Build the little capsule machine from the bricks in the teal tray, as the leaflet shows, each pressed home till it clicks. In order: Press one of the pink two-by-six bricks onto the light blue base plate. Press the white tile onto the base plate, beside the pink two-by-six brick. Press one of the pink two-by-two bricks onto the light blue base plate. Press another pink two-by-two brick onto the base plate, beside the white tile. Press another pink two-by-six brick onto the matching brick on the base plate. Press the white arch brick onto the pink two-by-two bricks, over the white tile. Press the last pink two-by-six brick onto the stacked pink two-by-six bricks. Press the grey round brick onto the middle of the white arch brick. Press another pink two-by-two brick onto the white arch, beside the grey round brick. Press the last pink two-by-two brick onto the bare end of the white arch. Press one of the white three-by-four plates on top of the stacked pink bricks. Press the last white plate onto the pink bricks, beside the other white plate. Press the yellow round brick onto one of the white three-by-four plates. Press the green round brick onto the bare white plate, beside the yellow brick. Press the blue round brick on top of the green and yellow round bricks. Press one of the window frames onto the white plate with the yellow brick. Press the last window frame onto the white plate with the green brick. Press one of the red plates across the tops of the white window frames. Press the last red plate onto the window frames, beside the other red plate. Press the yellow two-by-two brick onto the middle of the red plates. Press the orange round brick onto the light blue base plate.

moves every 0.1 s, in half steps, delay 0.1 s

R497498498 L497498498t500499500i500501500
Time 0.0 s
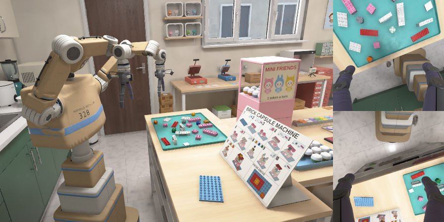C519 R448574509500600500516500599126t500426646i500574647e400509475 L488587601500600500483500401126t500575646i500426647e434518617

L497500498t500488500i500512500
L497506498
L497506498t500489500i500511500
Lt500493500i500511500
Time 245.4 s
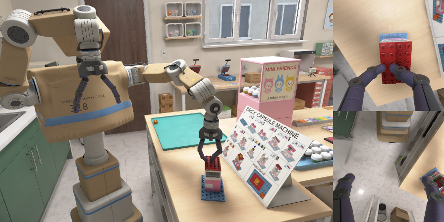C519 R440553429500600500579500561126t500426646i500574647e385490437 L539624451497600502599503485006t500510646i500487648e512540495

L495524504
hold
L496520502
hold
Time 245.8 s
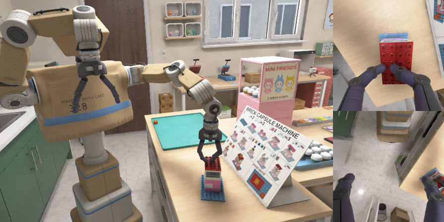C519 R439553429500600500580500561126t500426646i500574647e385490437 L539625451498600501599502485006t500510646i500487647e512541494

hold
L496518502i500525488
L496514502t500489495i500519491
L495506504t500498499i500507497
L495496504t500505500i500499499
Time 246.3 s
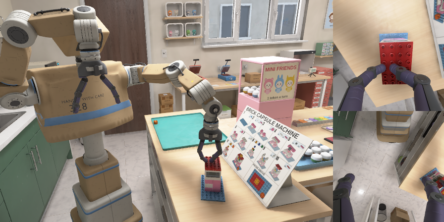C519 R439553429500600500579500561126t500426646i500574647e385490437 L539625451498600502599503485006t500510645i500487647e511541494

L497476508500498500500t500506501i500497500
L501460520500496500500t500509501i500494500
L509472557497488501500t500518500i500482500
L518498590496478499500t500515500i500485500
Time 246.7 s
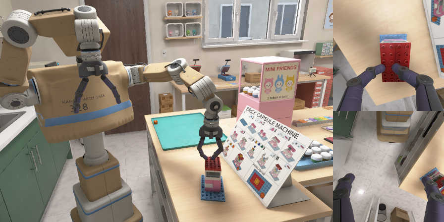C519 R440553429500600500579500561126t500426646i500574647e385490437 L540621452497600502599503486015t500516646i500485647e513537497

L525522608494470501500e564502618
L527538616494464501500
L524544616494462501500
L522544620494458498500
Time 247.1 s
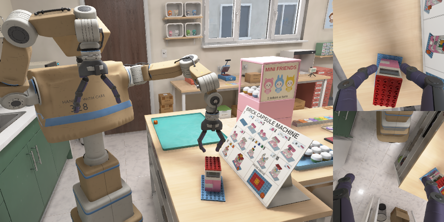C519 R440553429500600500579500561126t500426646i500574647e384490437 L546627477498600496599502511044t500531646i500470647e529539531

L520540619494456498500
L520536619494454498500
L519536623495452497500
L517530619493452495500
